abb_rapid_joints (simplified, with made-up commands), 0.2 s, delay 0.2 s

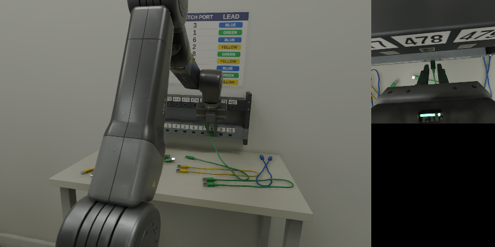R joints -16 33 75 2 44 -5, 674 118 920, 44 16 -88, 34 -94 0, 20. Torso joints 312. Base. Camera -145 -244 1144, 84 50 -22, 51 -86 3
MoveAbsJ [-16.3,32.8,75.4,2.2,43.7,-4.5], v10, fine, tool0;
g_MoveTo 20.4;
Set_torso [312.5];
Set_base [0.0,0.0,0.0];

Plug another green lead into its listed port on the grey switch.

MoveAbsJ [-19.5,26.6,79.2,-3.1,53.3,8.2], v300, fine, tool0;
Set_base [0.1,0.1,0.0];
